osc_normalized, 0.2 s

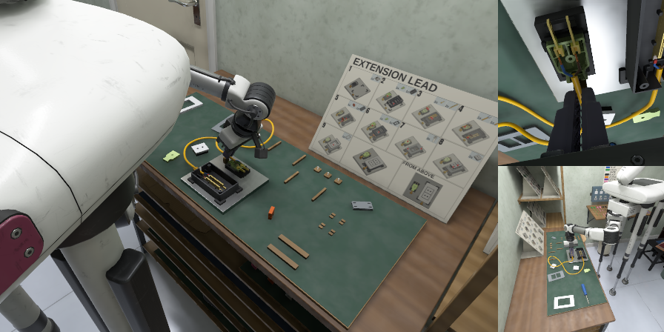R 643 -44 64, 16 41 -90, -93 37 1, 4. Base. Camera -12 -348 636, 71 26 -65, 37 -93 2

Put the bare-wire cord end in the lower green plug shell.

[0.000, 0.003, -0.020, 0.000, 0.000, 0.000, 1.00, 0.000, 0.000, 0.000]
